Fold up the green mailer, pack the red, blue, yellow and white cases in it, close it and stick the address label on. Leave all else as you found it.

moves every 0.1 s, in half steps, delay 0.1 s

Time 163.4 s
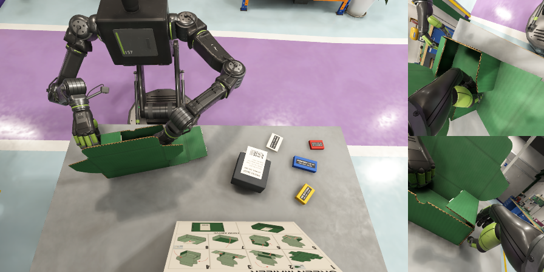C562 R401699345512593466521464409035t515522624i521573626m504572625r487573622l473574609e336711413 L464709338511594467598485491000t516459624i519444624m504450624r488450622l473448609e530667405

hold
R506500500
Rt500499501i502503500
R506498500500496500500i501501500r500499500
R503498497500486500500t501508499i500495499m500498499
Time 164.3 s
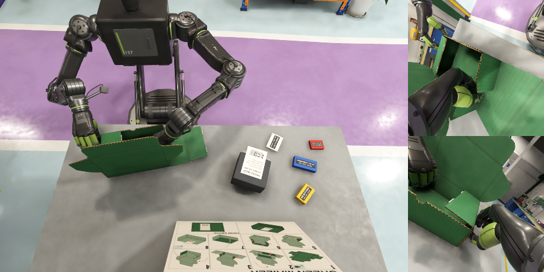C562 R401699344515594469532466412025t516529623i520568624m504569625r487572622l473574609e334709413 L465709338511594467598486490000t516459624i519444624m504450624r488450622l473448609e530667405

R499498496499468501500t500499500m500501500r500497500l500497500
R501498496494476497500t501508499i501499500m500497499
R504498496490482493500t501516497i501494499m500495499r500495500l500495500
R504500496487486493500t502522494i501491498m500494499
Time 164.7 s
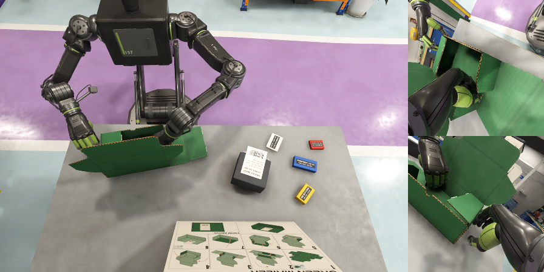C562 R400699343522593471547464420028t515526624i520568625m504570625r487570622l473571609e330708415 L464709338511594467598485490000t516459624i519444624m504450624r488450622l473448609e530667405

R504498496487488493500t502518494i500492498m500494499r500495500l500495500 Lt495472486i501515494
R503498494487488493500t501513495i500493498m500494498
R501498496489492494500t501509497i500494499m500494499
R503500500493510496500t500505498i500496499
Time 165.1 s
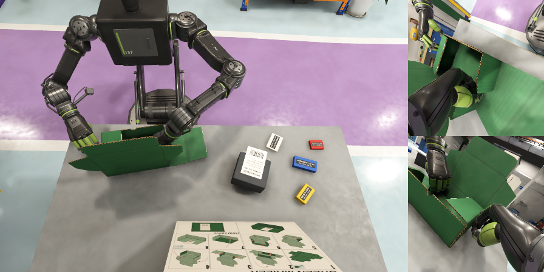C562 R401699342531588465552453429000t517547618i520557622m504561623r487564622l473566609e328711420 L464709338510594467598486490000t516459624i519444624m504450624r488450622l473448609e530667405

R507498504497528497500t500499502i500499501m500499501
R508498506500536500500t499484506i501507503m500504502
R508498506500538500500t499484505i502509503m500504502
R510498504500538500500t499488503i502509502
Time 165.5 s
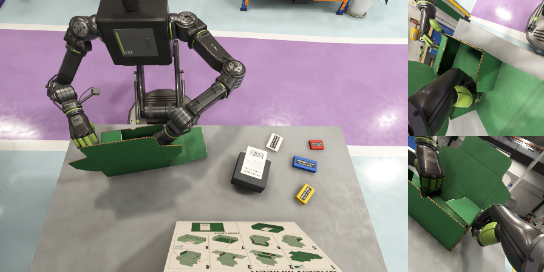C562 R401699342524587457536451421006t516538623i520558624m504561624r487563622l473565609e334716420 L464709338511594467598485490000t516459624i519444624m504450624r488450622l473448609e530667405

R510498504500538500500i501509502
R511498506500538500500i501508502
R510500504500536500500
R508498503500522500500
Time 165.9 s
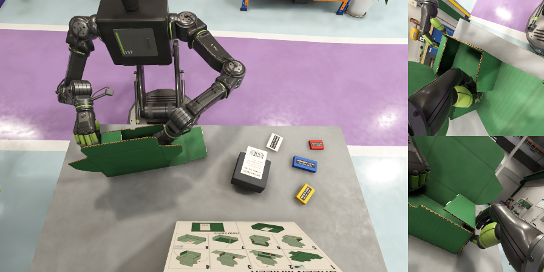C562 R402699343513587452515451414017t515531624i521563626m504563625r487563622l473565609e342719417 L464709338511594467598485490000t516459624i519444624m504450624r488450622l473448609e530667405

R506498500501508501500
Rt503501500i501501500
hold
R506498500t504499500i500502499m500502500r500502500l499502500
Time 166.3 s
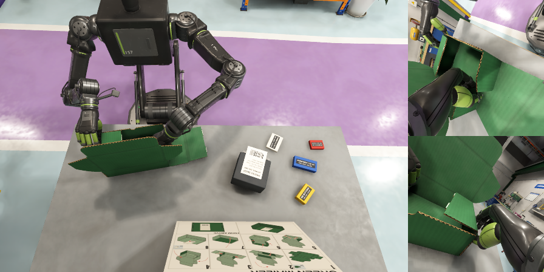C562 R402699343508587452507451413019t513530624i522566626m504563625r487563622l473565609e347720416 L464709338511594467598485490000t516459624i519444624m504450624r488450622l473448609e530667405

R507496499499506501500i500502499
R507496496499510504500t505496500i500503499m500504500r500503500l500504500
R507496496499512504500t505497501
R507496496496512504500t507495501i500502500m500504500r500504500l500504500
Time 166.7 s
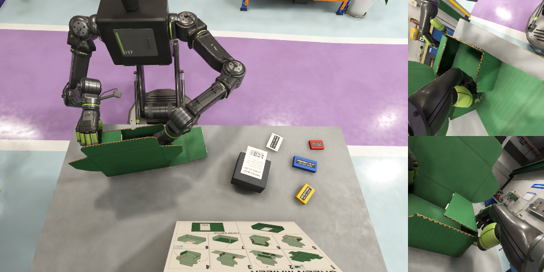C562 R402699343504587451504451413026t512526624i522568625m504566625r487566622l473569609e348720415 L464709338511594467598485490000t516459624i519444624m504450624r488450622l473448609e530667405

R509494497491508506500m500503500
R510494499486502505500t509495500i499503500m500505500r500506500l500505500
R510494499482498504500t510497500r500504500
R510494499482498504500t510495500i500505500m500505500r500505500l500505500
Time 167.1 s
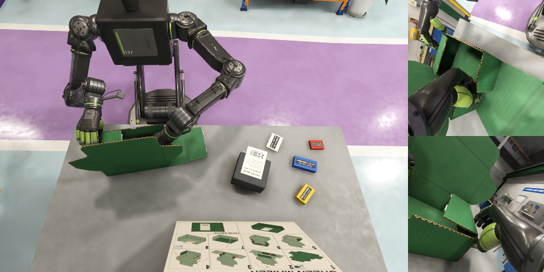C562 R402697342500583444503444417037t512519624i521571625m504571625r487572622l473573609e349720415 L464709338511594467598485490000t516459624i519444624m504450624r488450622l473448609e530667405

R508494500482500504500t510497500
R507494499482498504500t510499500m500503500r500503500l500503500
R510496499487486504500t510501500e472494511
R511498497496474504500t509503500e456482506
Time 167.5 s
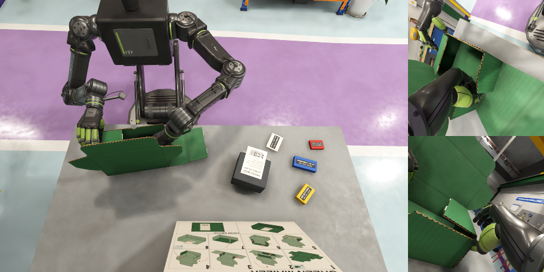C562 R403696342502574433511433426046t515514624i521575625m504576625r487576622l473578609e343720419 L465709338511594467598485490000t516459624i519444624m504450624r488450622l473448609e530667405

R510498496499470504500e453476506
R510498496499470504500t507504500
R510498499500468506500t503504500i500499500m500499500
R510498499501466504500t498509500i500496500m500498500r500494500l500494500
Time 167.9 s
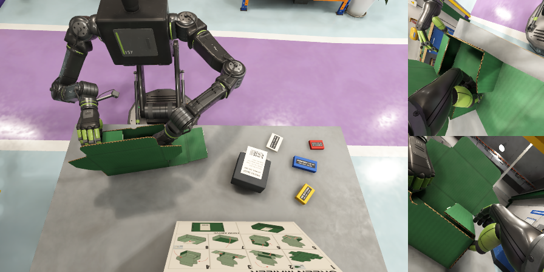C562 R405696341514575435531434431047t518514624i521576625m504576625r487576622l473578609e332714421 L465709338511594467598485490000t516459624i519444624m504450624r488450622l473448609e530667405

R509498497503466506500
R509496497504468510500t500509499m500498499r500495500l500495500
R507498499506468511500t501508499i500497500m500497500r500496500l500496500
R507500499507466510500i500497500m500497500
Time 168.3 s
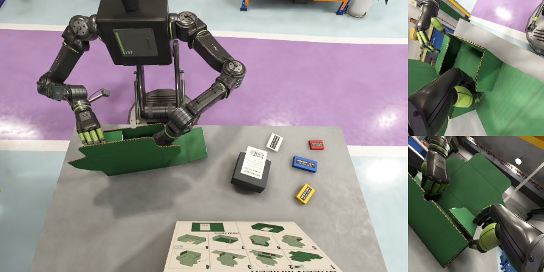C562 R407696341523578441550439439039t513519624i520572625m504573625r487570622l473572609e325707420 L464709338511594467598485490000t516459624i519444624m504450624r488450622l473448609e530667405

R507500499507466510500i500496499r500497500
R509500497507468510500m500498500r500498500l500498500
R509500497508472511500t503505500i500499500
R507502499510474513500t503504500i501501501
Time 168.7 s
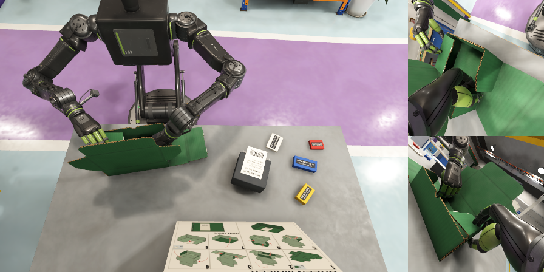C562 R408697341530583454570448451036t513519624i520569625m504571625r487566622l473569609e318693416 L464709338511594467598485490000t516459624i519444624m504450624r488450622l473448609e530667405

R508502500511474514500t503503500
R508504500513474513500m500501500
R508504500513474513500t502503500r500499500
R508506500513474513500
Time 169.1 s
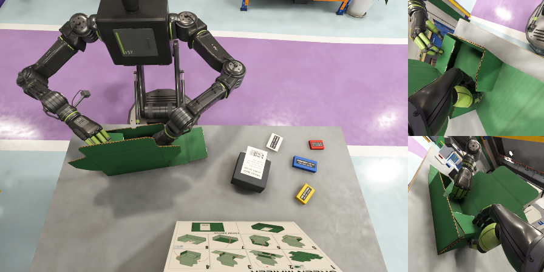C562 R409697341529589465582458461038t513518624i521570626m504571625r487567622l473568609e319688412 L464709338511594467598485490000t516459624i519444624m504450624r488450622l473448609e530667405

R508508500511474514500t502503500m500499500r500499500
R510508502513474516500
R510508502514474520500i500501500
R510510502514472523500
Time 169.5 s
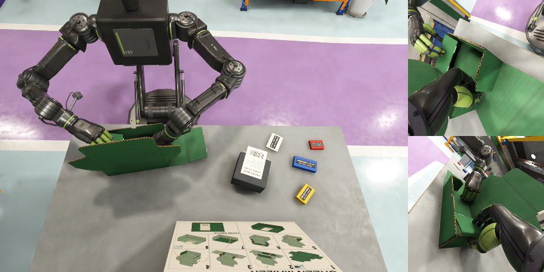C562 R410697342525594477592470476039t513516625i521570626m504571625r487567622l473568609e324685406 L464709338511594467598485490000t516459624i519444624m504450624r488450622l473448609e530667405

R510512504512472524500
R510512504512472527500
R510512504512472527500
R510512504512474527500
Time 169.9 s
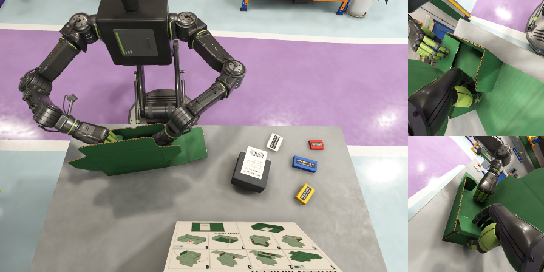C562 R410699343510599489599489495040t513515625i521571626m504571625r487567622l473568609e333680398 L464709338511594467598485490000t516459624i519444624m504450624r488450622l473448609e530667405

R510514504511478528500m500501500r500501500l500502500
R508516506507480533500t502505500i500502500m500503500r500505500l500505500
R507518507505482534500i500503500m500503500r500506500l500508500
R506516506502484531500m500502500r500506500
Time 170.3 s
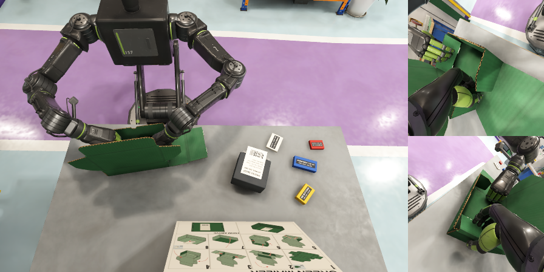C562 R411701343490599496599511511043t514514625i521572626m504573625r487570622l473572610e343674391 L464709338511594467598485490000t516459624i519444624m504450624r488450622l473448609e530667405

R504512504503490520500t501507499m500501500
Rt501509499
Rt500507499i500498500r500497500l500497500
Rt501513499i499495499m500498500r500494500l500494500
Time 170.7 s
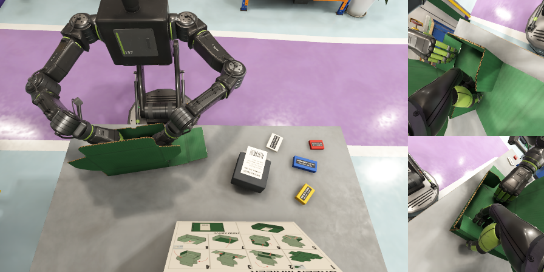C562 R411703344479598496596522517045t515514625i521574626m504574625r487573622l473576609e349671389 L464709338511594467598485490000t516459624i519444624m504450624r488450622l473448609e530667405

Rt501521497i499491498m500495499
R501504501500502503500t502531493i499487497m500493498
R501506501500504503500t503532492i500489497
R503508500500506503500t502528493i500492498m500496499r500498500l500497500
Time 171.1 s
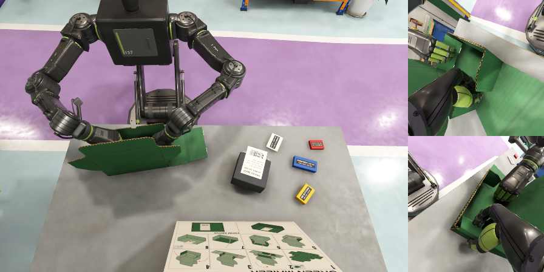C562 R410703343477597496596523516030t516521624i520563623m504568623r487568622l473571609e348671389 L464709338511594467598485490000t516459624i519444624m504450624r488450622l473448609e530667405

R506508500t501521495i500498500m500499500
R507510502500502500500t500516497i500500501m500500501
R507512502500502500500t499512498i500502501m500502501
R507514502t499508499i500504501m500503501
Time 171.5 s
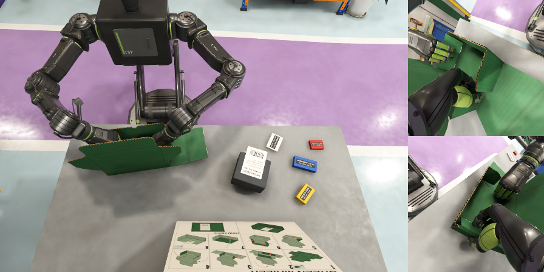C562 R409704343477597496596524513028t516522624i521563624m504567624r487566622l473568610e348671389 L464709338511594467598485490000t516459624i519444624m504450624r488450622l473448609e530667405

R504512501t499510498i500502500m500502500
R503510503t500519495i500496499m500498499 L497514503
R500510503t501527492i500491498m500496499
R500512503
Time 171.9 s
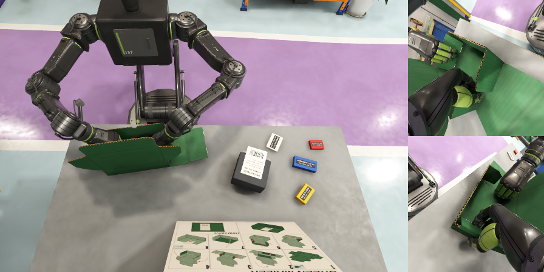C562 R409705343477597496596524513027t515524623i521564624m504567623r487566622l473568610e348672389 L464709338511594467598485490000t516459624i519444624m504450624r488450622l473448609e530667405

R503512503t502527492i500490497m500495499r500497500l499497500
Rt502524493
Rt502522494i500492498m500497500
Rt501518495i500495499m500499500
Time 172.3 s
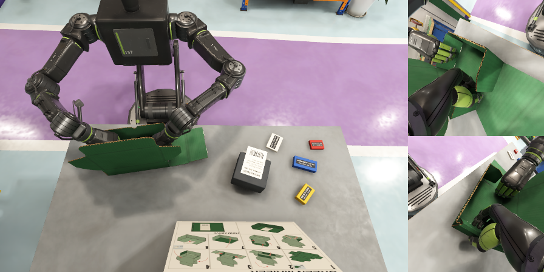C562 R408706343477597496596524513022t515526623i521562624m504564623r487564622l472566610e347672389 L464709338511594467598485490000t516459624i519444624m504450624r488450622l473448609e530667405

Rt501514497i500498500m500500501
hold
R503508503501498499500t502521494i499494498m500499499
R500506503501496496500t502524493i499493498m501497499
R497506503503494494500t502526492i499492498
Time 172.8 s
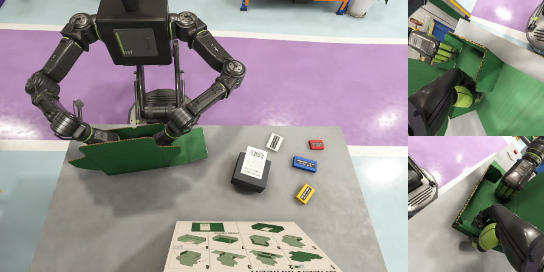C562 R408706343478597496596523514022t515526623i521562624m504564623r487563622l472565610e347672390 L464709338511594467598486490000t516459624i519444624m504450624r488450622l473448609e530667405

R497506503503494494500t502527492i500489497m500495499r500497500l500497500
R497506503501496496500
R494506503501496496500t502524492i500487496m500494498
R494506503503494492500r501495498
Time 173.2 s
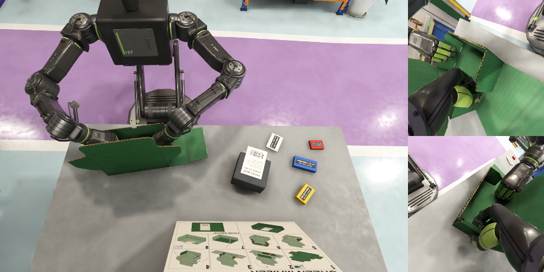C562 R408706343482598496597519517018t515530623i521562625m504563624r487562622l472563610e346673390 L464709338511594467598486490000t516459624i519444624m504450624r488450622l473448609e530667405

R494506503504494490500
R491506503504494490500
R491506503502492490500t501521493i499486495
R491506503502492490500
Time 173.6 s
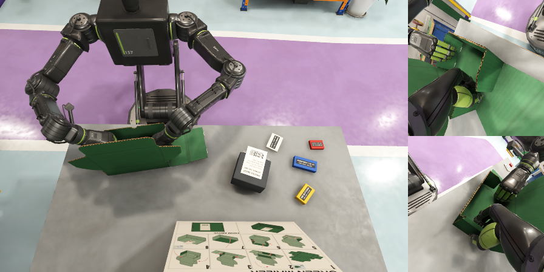C562 R407706343491600497597510523015t516532623i521563625m504562624r488560621l472562610e344675391 L464709338510594467599486490000t516459624i519444624m504450625r488450622l473448609e530667405

R490506501504494490500
R489508500506494492500t500518493i500484494m500494497
R489508500506494492500
R492508500503496494500t500516495m500493497
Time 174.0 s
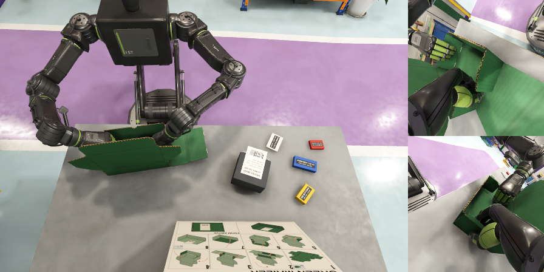C562 R406706342498600499596502527014t516534622i521564625m504562624r488560621l472562610e344676391 L464709338510594467599486490000t516459624i519444625m504450625r488450622l473448609e530667405

R493506501
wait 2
R494504503
R494502503t498515495m501493497
R496498501
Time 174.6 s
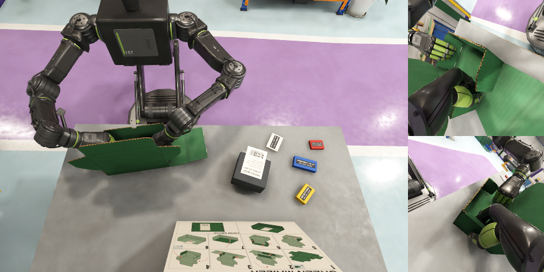C562 R406705342501600499596499529014t516534623i522564625m504562624r488560621l472562610e344677391 L464709338510594467599486490000t516458624i519444625m504450625r488450622l473448609e530667405

R496496501t498518493i498480493m501490496l500497500e499492499
R496496501
hold
hold
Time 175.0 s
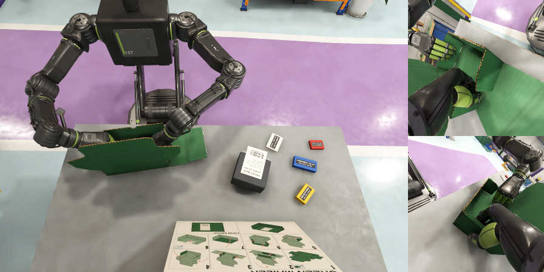C562 R406705342501600500596499529013t515533623i520562625m504560623r488559621l472559610e344676391 L464709338510594467599486490000t516458624i519444625m504450625r488450622l473448609e530667405

hold
R501500501t500510497i500491497m500496498r500499500
R506500500t500501500i500501500m500500501r500501500
R506500500t500498500i500502500m500502500r500503500l500503500
R503504500501500501500t499501500i500501500m500501500r500501500l500501500
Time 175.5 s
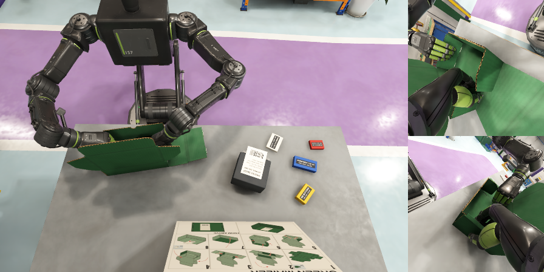C562 R406705342501600500596499529017t516530624i520563625m504561624r488559621l472560610e344676391 L464709338510594467599486490000t516458624i519444625m504450625r488450622l473448609e530667405

R503514494511498503500t499500500i500502500m500502500r500502500l500503500
R506524489523498503500t499499499i500503500m500503500r500503500l500503500
R506530486528496503500m500503500l500503500
R504528487527496505500t500504499i500498500m500499500r500499500l500499500
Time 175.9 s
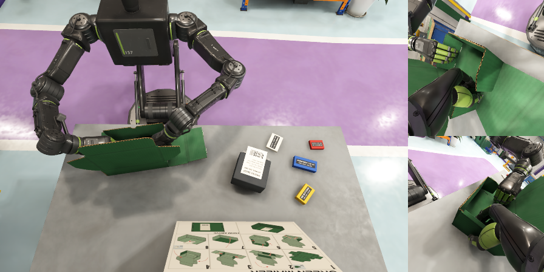C562 R407708341499599511595498530024t516527624i520567626m504565624r488562621l472563610e350676389 L464709338510594467599486490000t516458624i519444625m504450625r488450622l473448609e530667405

Ri500496499m500501501r500498501l500499500
R497502500504500501500t501514497i500491498m500498500
R496500501t501525493i500488496m500496499
R496500501t502528490i500487495m500495498
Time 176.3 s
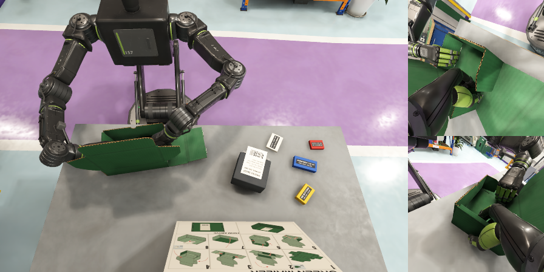C562 R407710340498598521595496531018t516529624i521562624m504563624r488563622l472563610e359674386 L464709338510594467599486490000t516458624i519444625m504450625r488450622l473448609e530667405

R499498501i500490497m500495499r500496499
R501496501t502525490r500494499l500499500
R501492501t502524491m500498500r500493499l500498500
R501490501i499492498m500498500r500495499l500497500
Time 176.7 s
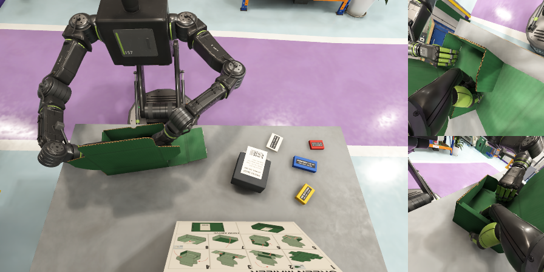C562 R406710340497598521595496531008t516535623i521558624m504558623r488558621l472562610e359674387 L464709338510594467598486490000t516458624i519444625m504450625r488450622l473448609e530667405

R504490501t501523491i499491497m500497499r500496500
R504490501i500490497l500497500
Rt502523491i500490497m500497500r500498500 Li501516493m501501499
Rr500498500
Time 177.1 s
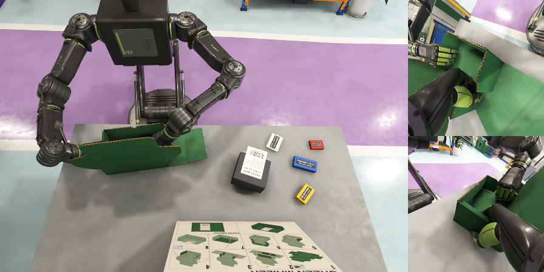C562 R405709340497598521595496531004t516537623i521557624m504556623r488555621l472558610e358673387 L464709338510594467599486490000t516459624i519444625m505449625r488450622l473448609e530667405

Rt502524490i499489496r500498500l500498500
Ri499488496m500497499r500500501
Li500517493m500501500
hold
L501514504t496479490i500513495
R503498500 L501506504t498493498i500504499m500500499
R501500501 L501496504t500501500i500499500m500499500r500499500l500499500
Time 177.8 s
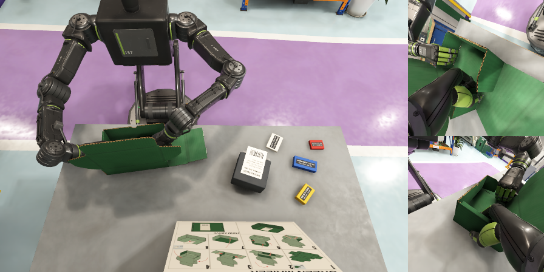C562 R405710340497598521595496531004t516537623i521557625m504555623r488554621l472556610e358673386 L464709338510594467598486490000t516459624i519443625m505449625r488450622l473448609e530667405

L500494503t500503500i500497500m500497500r500496500l500496500
R500496503 Lt500504500i500495500m500495500r500494500l500494500
Rt501525490i499486495m501494498r500498500l500498500 Lt499518499i501482500m500487500r500481500l500482500
Lt498518499i501482500m500486500
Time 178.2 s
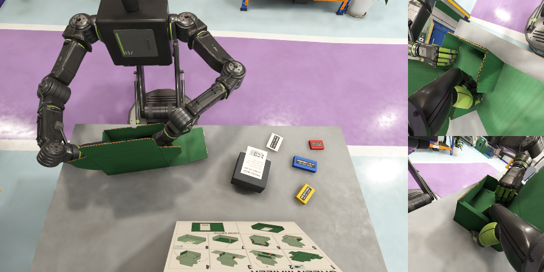C562 R406710339497598521595496531004t516538623i521557625m504556623r488554622l472556610e358673387 L464709338511594468598485490007t517464625i520439625m505445624r488445622l473442609e530667405

Rr500496498 L500496503t499512499i501487500m499487500
L500496503t499503500i501493501m499493501r500495500l500495500
L500494500i501495501
L500488500
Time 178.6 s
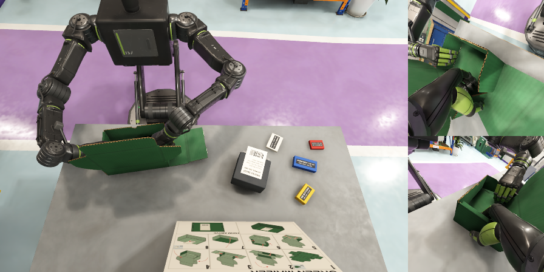C562 R406710340497598521595496531003t516538624i520557625m505556624r487553621l473554610e358673387 L464708338511594468598485489037t515478624i521423625m504430625r487429622l473428609e530666405

L499478501i500503500m500499500
L499464504
Re504500499 L497436506i500505500e496466496
Rm500493497 L494412508501498501500t500495500i500510500m500505500r500505500l500504500e494454497
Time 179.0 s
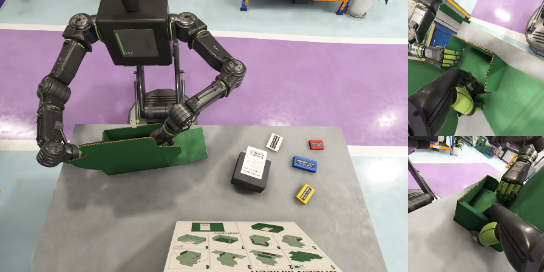C562 R406710340497598521595496531003t516538624i520557625m505555624r487553621l473554610e358673387 L464702338511594468598485489036t515478624i521425626m504429625r487429622l473427610e529664404

L491418514503486506500i500506500
L490442518506474511500t500495500i500506500m500505500r500505500l500505500
L490462518507468516500t500498500m500501500
L491474517507466516500t501490498i500507499m500503499
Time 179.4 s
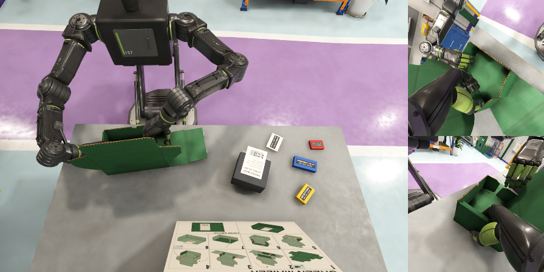C562 R406710340497598521595496531003t516538624i520557625m504555624r487553621l473554610e358673387 L462686342508596472600493506024t515473624i521433626m504434625r487434622l473432610e531656406

L490480518505466514500t500496499i500503499m500502499
L488480520505468514500t501488497i500507498m500504499
L484484518505468514500t499504501i500498500m500499500
L480486517504468516500i500497501
